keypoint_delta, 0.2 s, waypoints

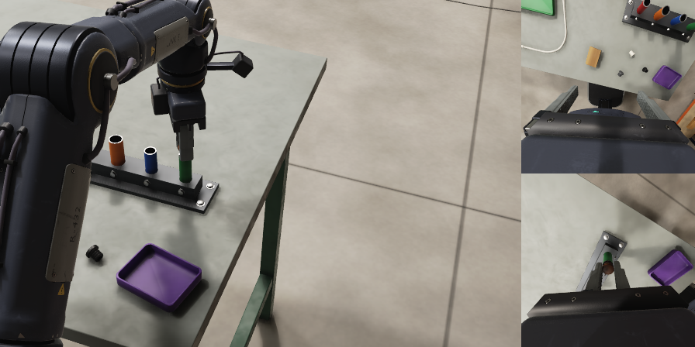R -82 676 813, 0 100 0, 25 0 -97, 20. L -365 523 688, 0 100 0, 99 0 -14, 110. Camera 776, 3 67 75, 100 -5 0

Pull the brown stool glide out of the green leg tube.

R499483499506501480496501519 L500500500500500500500500500
